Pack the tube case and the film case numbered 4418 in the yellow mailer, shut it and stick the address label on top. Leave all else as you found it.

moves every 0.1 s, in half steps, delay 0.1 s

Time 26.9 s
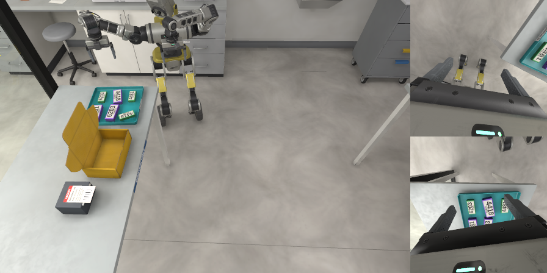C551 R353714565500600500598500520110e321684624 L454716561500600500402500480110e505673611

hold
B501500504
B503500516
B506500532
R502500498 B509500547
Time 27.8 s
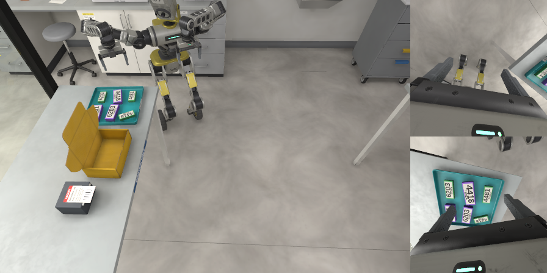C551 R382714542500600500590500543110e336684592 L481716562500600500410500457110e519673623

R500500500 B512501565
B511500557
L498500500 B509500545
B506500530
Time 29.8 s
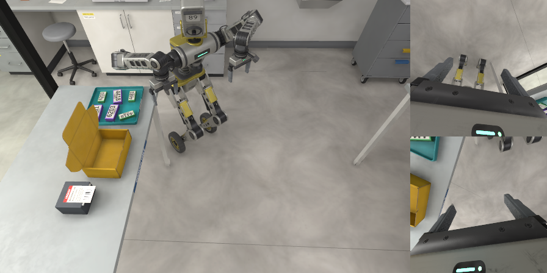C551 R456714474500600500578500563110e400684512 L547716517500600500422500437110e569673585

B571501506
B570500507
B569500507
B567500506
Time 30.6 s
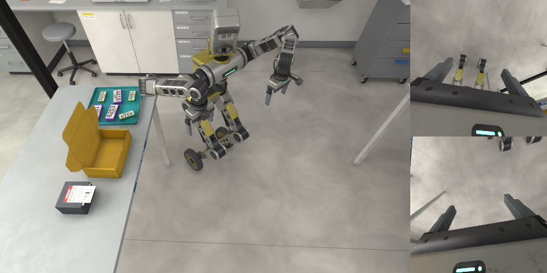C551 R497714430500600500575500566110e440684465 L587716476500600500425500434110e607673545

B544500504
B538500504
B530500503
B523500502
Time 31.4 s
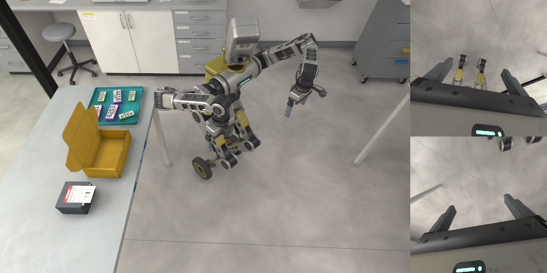C551 R513714413500600500574500567110e455684448 L603716461500600500426500433110e621673530

hold
hold
hold
Re500512490
Re501524482
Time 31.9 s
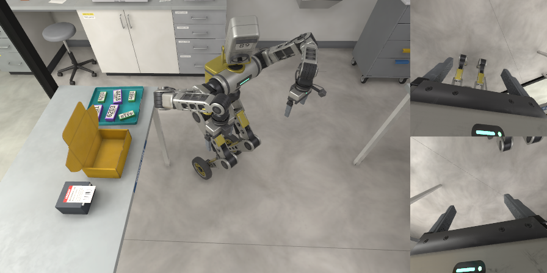C551 R513714414500600500574500567110e455685448 L602716462500600500426500433110e621673530

Re502526480
Re504524480
Re503520484
hold
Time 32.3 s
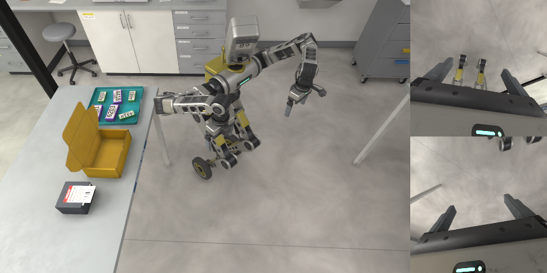C551 R513714414500600500574500567110e456691444 L602716461500600500426500433110e621673530

hold
hold
R500500500500502498460 L483504495498498512460
R500502500500506498460 L462508488495496526460
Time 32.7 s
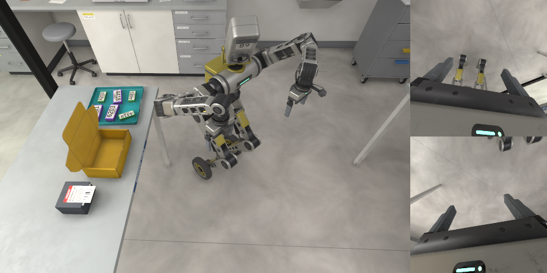C551 R513714414500600500574500567110e456691444 L602716461499600500426499433110e621673530

R500502500501510496466e495498507 L428506482490494549460
R500502502501512494500 L394498479489492569460
R500504502500516492500e488500510 L375474484492488584467
R498506500500522492500 L372446489496486593500
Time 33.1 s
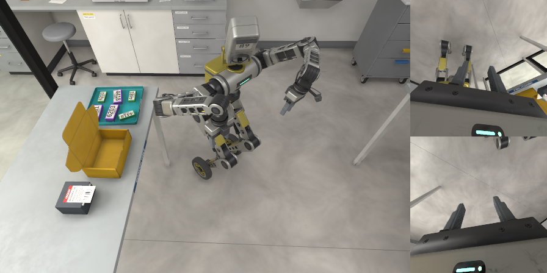C551 R513714414504600500579497561065e454691445 L584716458459591492437466431026e629682529

R500506502500528488500e481504513 L393412495500480596500e546552507
R500508502503530486500 L423386497505476597500e542550512
R498508502503534484500e478522508 L464366495510474596500e541552518
R498510500501536484500 L504360491514474594500e542556523
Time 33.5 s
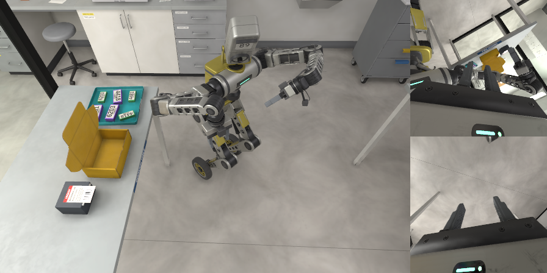C551 R513716414513599500590488542065e449694447 L563696457412544483484438423026e638693531

R498508500501536484500 L545364488519472591500
R498508502503536484500 L580376487522474588500
R498508500505536485500 L609394487522476584500
R500508500505534485500 L624414490525478580500
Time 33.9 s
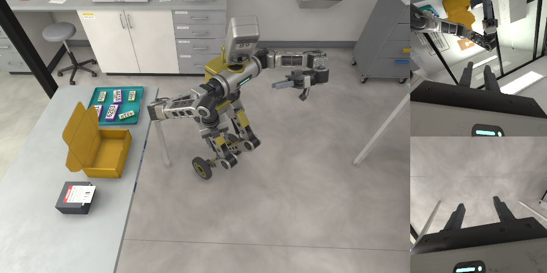C551 R512718414525597496596476516065e446704447 L575668454407486466537457417026e646705537

R498508500505534483500 L636434494524480576500
R498508502507534483500 L643452497523484572500e524556541
R498508502509534483500 L647472500521486569500e521554541
R498508502509534483500 L648486504522486565500
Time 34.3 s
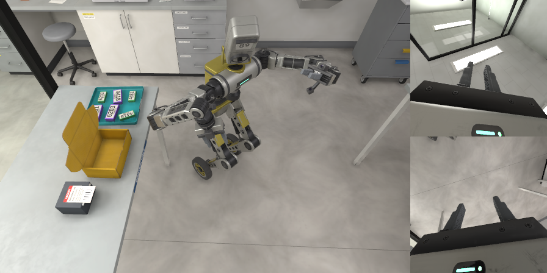C551 R512719414535593493593464490065e445718444 L605655453432448448560501420026e652718546

R498508500510534482500 L647498510520488563500
R498508500510534482500e514562491 L646510516518490563500
R498508502512534482500e508550500 L642524522517492560500
R498508502512532482500e503542505 L639532529515494558500
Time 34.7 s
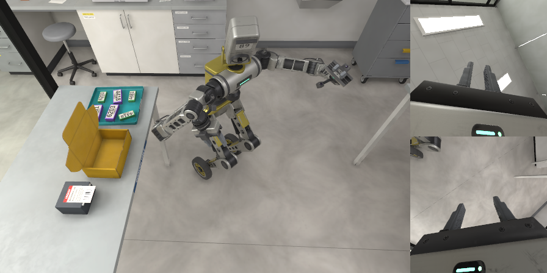C551 R511721414546588489581453464065e448731442 L637656455467432434557541429026e654729556

R498508500512532482500e498536510 L634542534515496560500
R498508500514532482500e493532513 L629550539515496560500
R496506501514532480500e490530518 L623556549511496557500
R498506502514530480500e490528518 L618562556509498557500
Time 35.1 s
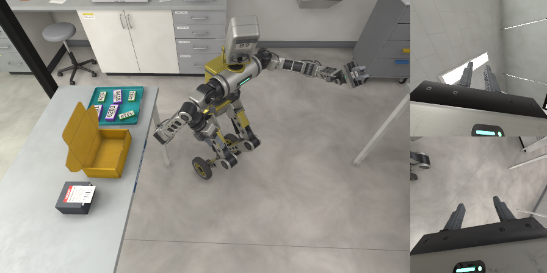C551 R511723414555582485562448441065e447739445 L666666464499433426534570436026e654740567

R498506500516528481500e488526522 L607568566505500556500
R498506500516528479500 L598572574503500556500
R496506501516528479500e496534520 L588576580501500555500
R498506502516528479500e491530523 L579580585501500555500
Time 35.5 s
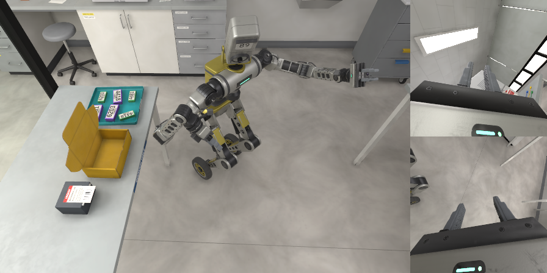C551 R510724414564575481538448424065e446745449 L689681479526442423501580440026e649752579

R498508502518528479500 L570584591501502555500
R496506499519526477500 L561586595501502555500
R496506499519526477500 L547584601502500553500
R496506501521526478500 L536584607502498551500e448536565
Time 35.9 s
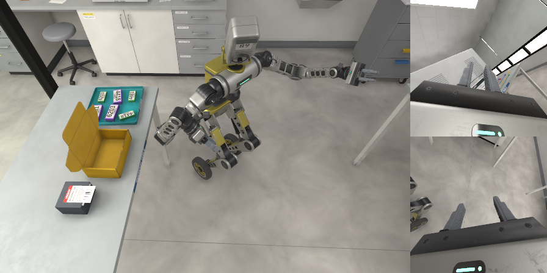C551 R509725415571566477513455412065e446753453 L703699499546458422467574441026e640763592

R498506502521524478500 L522580614503498549500e443528570
R498506500521524478500 L510578616501498549500e439522572
R496508499521522476500 L493572617500500551500e434522567
R496506501521522476500 L477566618500502553500
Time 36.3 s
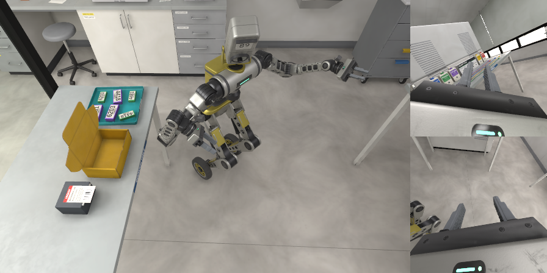C551 R509727415577557473489469405065e448761457 L706717523559480422443558442026e627768608

R496506501521522478500 L450552610499508555500
R496506499520520480500 L422538599501514559500
R496504499518516481500 L394524575507520558500
R496504499514514482500 L375514553514524554500
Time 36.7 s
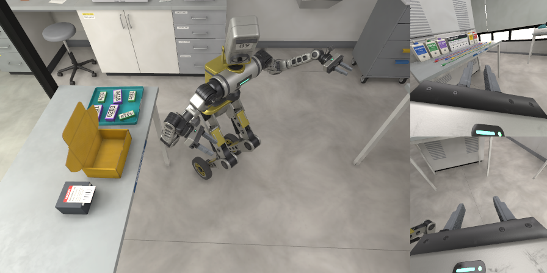C551 R508728415582548468471488405065e450767461 L693727546556505417420529448026e612770619

R498504500511512488500e502516519 L371508532521526549500
R500502500508508491500 L377506517526524544500
R500502500505506493500 L407506506524520533500
R498502500505504495500 L442506503516514523500
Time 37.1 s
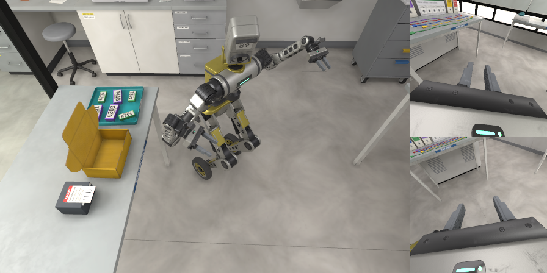C551 R508729415583543465463498407065e451770464 L666728553534535413406506466026e609764625

L473504501508508512500
hold
L500500500
hold
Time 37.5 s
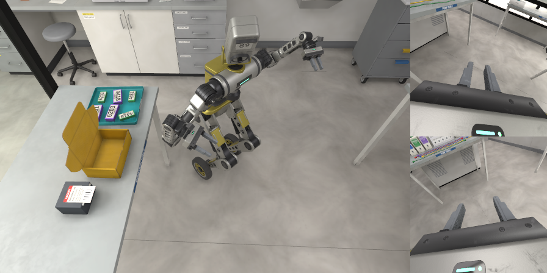C551 R507729415583543465461500408065e451770464 L661729553527542413404500471026e610762626

hold
B501500497
B503500493
B506500488
B508500482
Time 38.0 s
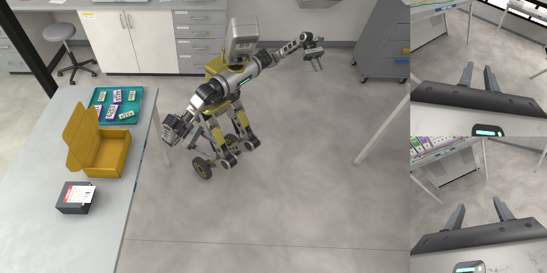C551 R506729415583543464460500408065e451770465 L662729551525542413404500472026e612762624

B510500477
B513500472
R500500500500502500500 L500500498 B515499467
B517499462
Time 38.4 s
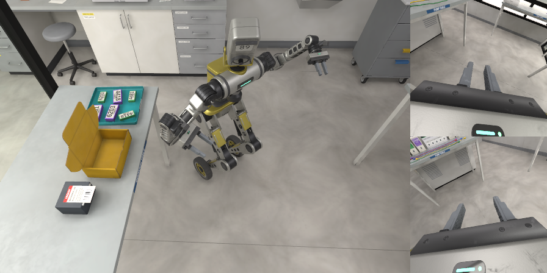C551 R500729413580543458453500412065e448770468 L665729537519542411402500479026e622762612

R498500500 B519499458
B522499454
B524499449
B525499444
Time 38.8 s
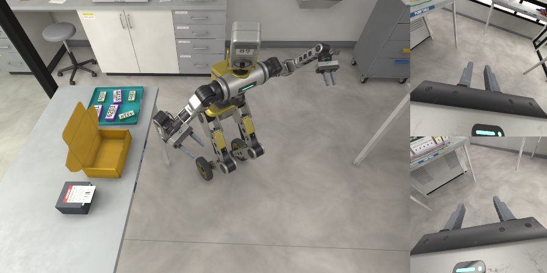C551 R488729411573543447441500419065e444770473 L669729512507542409400500493026e637762592

B527499441
B529498438
R500500500 L500500498 B531498434
B532498430
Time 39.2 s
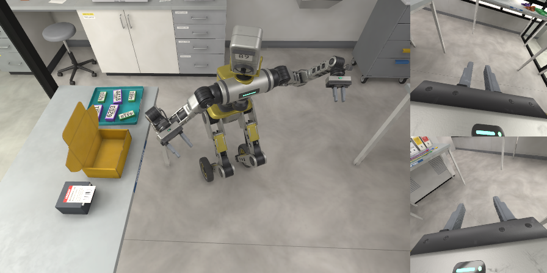C551 R472729412562543434427500431065e440770481 L668729478490542410401500511026e652762561

B533498427
B534498425
R498502500 B535497423
B536497420
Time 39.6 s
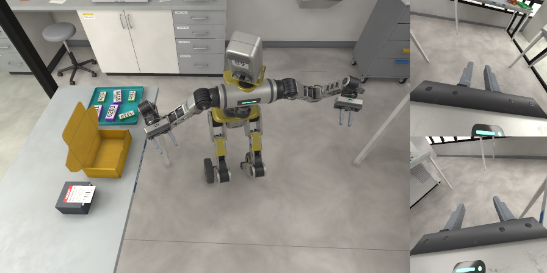C551 R453729417546543422414500449065e437770491 L659729437470542414406500533026e661762521

L498500500 B538497418
R500500500 B538497417
B539497416
B539497415
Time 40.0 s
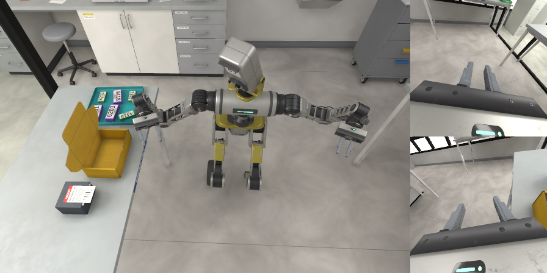C551 R433729427525543413404500472065e437770503 L638729395450542424417500555026e661762476

B539497414
B539497414
B539497414
B539497414
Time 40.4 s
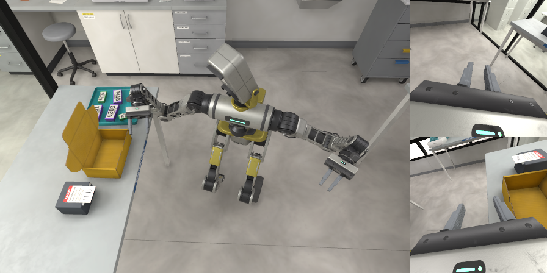C551 R416729442502542409400500498065e439770514 L606729358432542440434500575026e649762430

B539497415
B539497416
B538497417
B537497418
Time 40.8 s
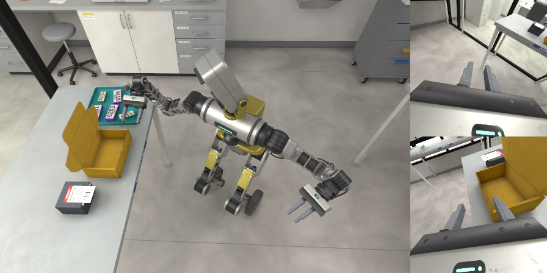C551 R404729461479543412403500524065e445770525 L565729331419542459455500590026e626762390

B536497421
B535498423
B534498425
B533498428
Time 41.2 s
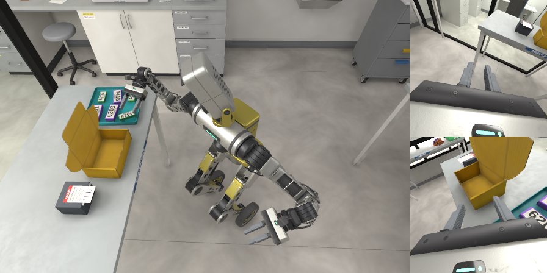C551 R397729481458543420411500546065e452770533 L523729317412542480478500598026e597762359

B532498432
B530498435
B528498438
R500500500 B527498441
